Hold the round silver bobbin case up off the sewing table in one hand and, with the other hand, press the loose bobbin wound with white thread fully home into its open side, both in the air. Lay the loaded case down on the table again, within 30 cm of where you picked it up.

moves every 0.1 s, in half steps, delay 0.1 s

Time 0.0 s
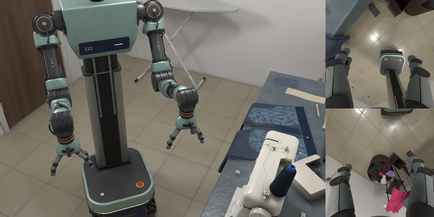C536 R411745485500600500595500531126t500425646i512574647m488574647e388711557 L524745522500600500405500469126t500575645i512426647m488426647e501711594

R499498502 L499498502
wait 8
R501498502t500501500i500499500m500499500 L502498501t500499500i500501500m500501500
R504502499503506495500t500509500i500491500m500491500 L512496497498504501500t500491500i500509500m500509500
R508506498507512490500t500512500i500488500m500488500 L523492491499508502500t500488500i500512500m500512500
R510508497514518483500t500511500i500489500m500489500 L533488486499512502500t500489500i500511500m500511500
R513512496517522480500t500508499i500490499m500490499 L543486483499516502500t500492500i500511500m500511500
R515510496517524480500t500507500i500489500m500489500 L547486482497518503500t500493500i500511500m500511500
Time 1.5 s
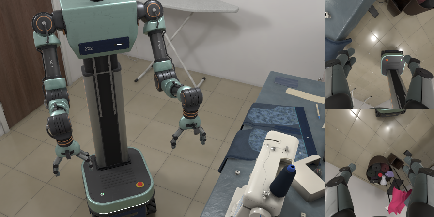C536 R413746485507600506597492523109t500436646i512562647m488562647e386710554 L529744520499600500403499474109t500564646i512438647m488438647e505709592

R516510497519524480500t500506500i500489500m500489500 L547484484497518503500t500494500i500511500m500511500
R518508497521524479500t500506500i500488500m500488500 L548482486497518503500t500494500i500511500m500511500
R520506496521524479500t500507500i500489496m500489496 L546480485499518502500t500494500i500511500m500511500
R522504498521524479500t500508500i500489492m500489492 L546478485499518502500t500493500i500511500m500511500
R521504500520524482500t500508500i500487485m500487485 L544478485499518502500t500492500i500511500m500511500
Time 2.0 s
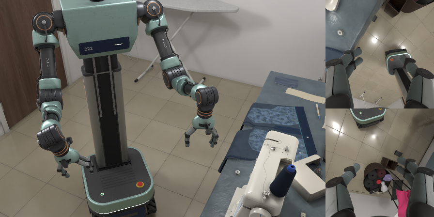C536 R419749483528594520596472499082t500446646i512545646m488545646e381706548 L541740515495600498401495490084t500554646i512453647m488453647e516702588

R523502502522524481500t500509497i500488487m500488487 L542476488496520501500t500491500i500512500m500512500
R525498501524522481500t500509493i500489492m500489492 L543474490496520501500t500491500i500512500m500512500
R526496503524522483500t500509490i500491497m500491497 L541472490498518501500t500491500i500512500m500512500
R528494502525522485500t500512486i500496499m500496499 L541470490498518501500t500491500i500506500m500506500
R528492504525520485500t500511490i500496500m500496500 L537472491498518501500t500489500i500506500m500506500
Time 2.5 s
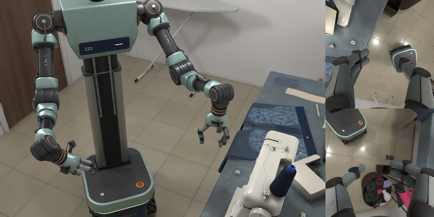C536 R426750483548582530587460471050t500460640i512527631m488527631e380702543 L553734511493600498401494508054t500542646i512470647m488470647e524693583

R530486504527520484500t500508494 L538468495500518500500t500488500
R533484507527520486500t500506498i500498500m500498500 L536466496500520500500t500497499i500502499m500502499
R538480508529518485500t500505500 L536464496498520501500t500491498i500508498m500508498
R538476510529516485500t500498501i500497499m500497499 L534464496498518499500t500495500i500501500m500501500
R538472510530516487500t500502500i500499500m500499500 L533464499499518498500t500492498i500504499m500504499
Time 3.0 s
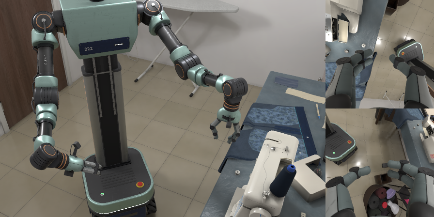C536 R434747484563568538575459449034t500473629i512523631m488523631e381698539 L562727509492600498403493524037t500531646i512476646m488476646e529683579

R541468511532514489500t500502500 L532460501499518498500t500486496i500509498m500509498
R543464513532512489500i500501500m500501500 L530458502499518498500t500500501i500498500m500498500
R546460516533512491500 L528458504499518498500t500503502
R549454517535510490500 L526456505499518496500i500493502m500493502
R549450517535508490500 L524454505499518496500
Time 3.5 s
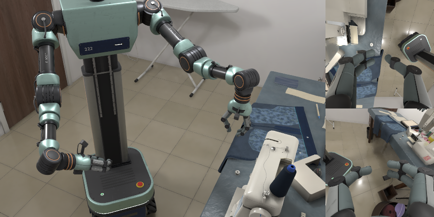C536 R447738487576546547562471427030t500475630i512523631m488523631e385694536 L572717508493600499409494541025t500522645i512480646m488480646e533672575

R549444519535506492500 L525452507501518496500
R550442523535504492500 L523452508501518496500t500501500
R552436522535502492500 L519452509499518496500
R555432526537500491500 L518450511499518496500
R555430526538498493500 L517450514501516496500
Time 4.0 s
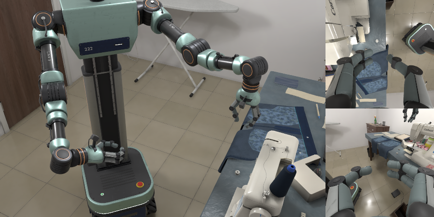C536 R461723491581523554557492418030t500476630i512523630m488523630e392689534 L579705509496600499417497556031t500524646i512477647m488477647e536663574

R556428528536496494500 L514454513501514496500
R556422528536496494500 L510460512501512496500
R554420528536496494500 L505472509499510498500
R554420528536494494500 L502480508499506498500
R550426527532494495500
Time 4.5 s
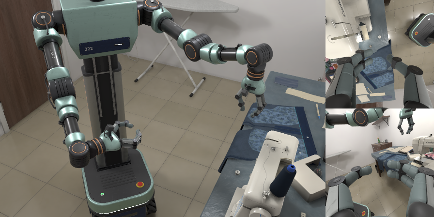C536 R477704497580500561560516422030t500476630i512523630m488523630e401685534 L583695511499600500425500566031t500525646i512477647m488477647e538658573

R540438524526494497500
R526454519518496497500
R517466514512498497500
R505482509508498498500
hold
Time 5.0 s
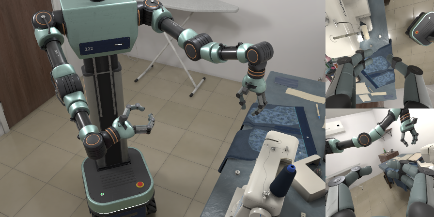C536 R487689502576484563564530429030t500476630i512523630m488523630e407683536 L584694511500600500425500567031t500525646i512477647m488477647e538658573

hold
hold
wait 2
L493494506
L491494507
hold
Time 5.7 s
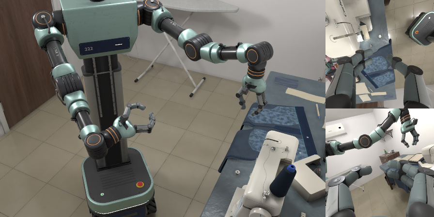C536 R487688502576483563565531430030t500476630i512523630m488523630e408682535 L583693512500600500425500567031t500525646i512477647m488477647e538658574

hold
hold
R495500506 L497500503
R495506506e499504498 L497506503e499502496
R495514504e499516498 L497516503e499514496
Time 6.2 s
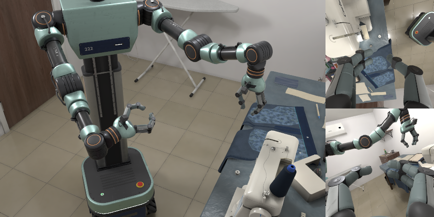C536 R487689502576483563565531430030t500476630i512523630m488523630e408682535 L583693512500600500425500566031t500525646i512477647m488477647e538659574

R497524503e501524496 L497524503e499522496
R497532503e501528496 L497532503e499530496
R497540505e501534496 L495542504e498538499
R497546505e500534494 L495548504e498542499
R495554506e502530491 L497554503e498546499
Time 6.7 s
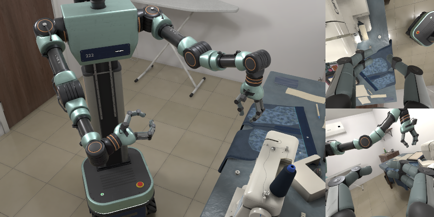C536 R487698502576483563565531430030t500476630i512523630m488523630e408690535 L583703512500600500425500566031t500525646i512477647m488477647e538667574

R495550504e500530492 L497550503e498542499
R495546504e500534494 L497548503e498542499
R497542505e501540496 L497542503e499540496
R495540506e499540498 L497540503e499538496
R495540506e499540498 L495540504e499538496
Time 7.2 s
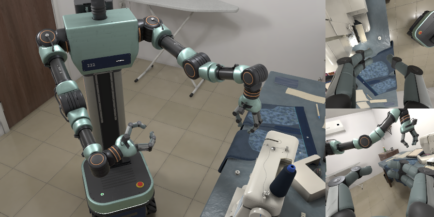C536 R488712502576483563565531430030t500476630i512523630m488523630e408701534 L583717512500600500425500566031t500525646i512477647m488477647e538680574

R495540504e499538496 L495542504e499540496
R497542503e501540496 L497542503e499540496
R497542503e501540498 L497542503e499538496
R495544506e499542498 L497544503e499540496
R495544506e499540498 L497544503e497540497
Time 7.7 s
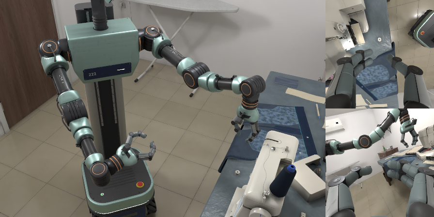C536 R487724502576483563565531430030t500476630i512523630m488523630e408713535 L583729512500600500425500567031t500525646i512477647m488477647e538692574

R495544506e501540498 L497544503e499540496
R497540505e501538498 L497542503e497540497
R497542505e499540498 L497542503e499540496
R497540503e499540498 L497540503e499538496
R495542504e499542498 L497542503e499540496
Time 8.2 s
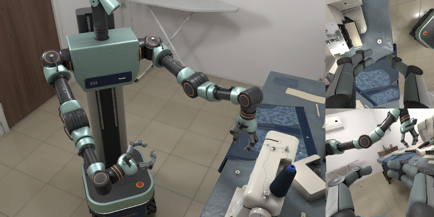C536 R487736502576483563565531430030t500476630i512523630m488523630e408725535 L583741512500600500425500567031t500525646i512477647m488477647e538705574

R495542504e499542498 L497544503e497542497
R497544505e501540498 L496544501e498542499
R497544505e501540498 L496546501e498542499
R497542505e499538498 L497544503e498540499
R495540504e499538498 L497540503e499538498
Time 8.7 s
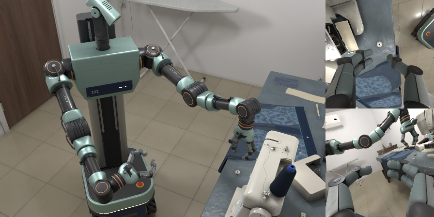C536 R487748502576483563565531430030t500476630i512523630m488523630e408738535 L583752512500600500425500566031t500525646i512477647m488477647e538717574

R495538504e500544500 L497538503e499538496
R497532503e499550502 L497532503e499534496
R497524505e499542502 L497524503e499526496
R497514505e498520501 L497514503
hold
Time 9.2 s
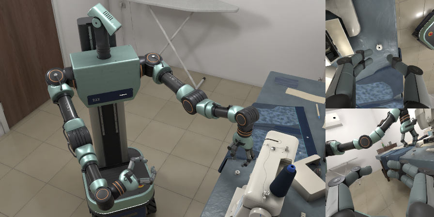C536 R487758502576483563565531430030t500476630i512523630m488523630e408751535 L583763512500600500425500567031t500525646i512477647m488477647e538728574

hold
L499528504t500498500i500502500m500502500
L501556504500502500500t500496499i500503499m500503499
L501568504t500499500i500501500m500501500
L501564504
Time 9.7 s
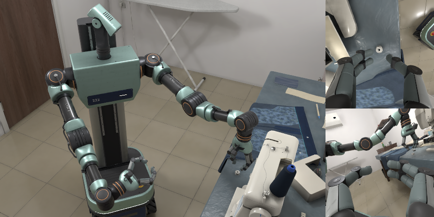C536 R487758502576483563565531430030t500476630i512523630m488523630e408751535 L583771512500600500426500567027t500522645i512478646m488478646e538732575

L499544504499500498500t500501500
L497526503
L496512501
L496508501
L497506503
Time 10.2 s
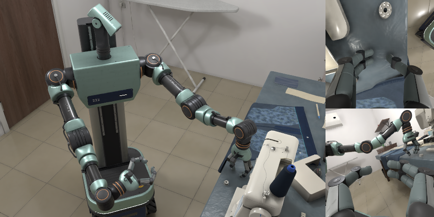C536 R487758502576483563565531430030t500476630i512523630m488523630e408751535 L584779513501600500426501567028t500523645i512478647m488478647e537737576

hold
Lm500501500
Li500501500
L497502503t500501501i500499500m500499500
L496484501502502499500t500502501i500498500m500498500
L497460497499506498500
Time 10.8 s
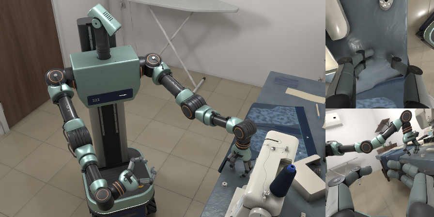C536 R487758502576483563565531430030t500476630i512523630m488523630e408751535 L584779513501600500426501567028t500523645i512478647m488478647e538737576

L497430490496516495500t500501500
L497414484496524493500
L496420480495530491500
L496432478495532491500
L495446476495534491500
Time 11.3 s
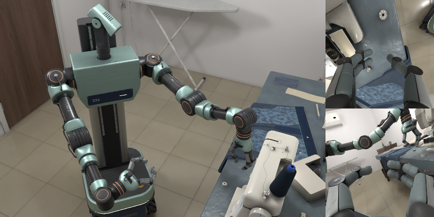C536 R487758502576483563565531430030t500476630i512523630m488523630e408751535 L584762508506600496441507580032t500525646i512476647m488476647e537729573

L493454477495534491500
L485468477496534493500
L477482479496534495500
L469500480499534498500
L463516479502534499500
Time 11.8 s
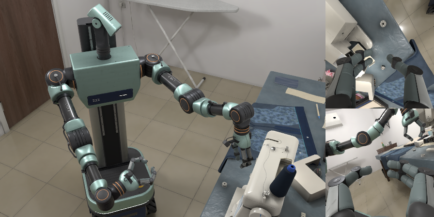C536 R487758502576483563565531430030t500476630i512523630m488523630e408751535 L581754502510599490469513594032t500525646i512476647m488476647e534724570

L455532480504534501500
L449544481507532502500
L450548485507528504500
L455546488506522505500
L467536493503516503500
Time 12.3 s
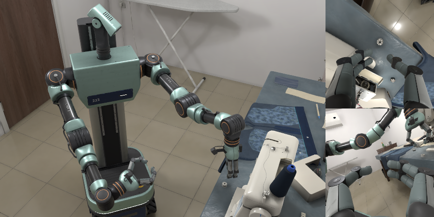C536 R487758502576483563565531430030t500476630i512523630m488523630e408751535 L569764496505600493497507600032t500525646i512476647m488476647e529728567

L474524497503512503500
L485512500
hold
hold
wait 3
L501496502
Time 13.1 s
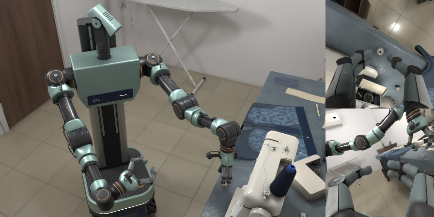C536 R487758502576483563565531430030t500476630i512523630m488523630e408751535 L565769495502600495503505600032t500525646i512476647m488476647e527730566

hold
hold
hold
L506514505499500498500t500497499i500502499m500502499
L512530505t500493498i500505499m500505499
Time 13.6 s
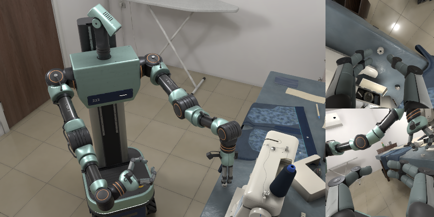C536 R487758502576483563565531430030t500476630i512523630m488523630e408751535 L565769495502600495503505600032t500525646i512476647m488476647e527729566

L510540505498500499500t500498500i500502500m500502500
L505538503498500499500t500495498i500504499m500504499
L501530504t500502501i500499501m500499501
L499518502t500502501
L497512503
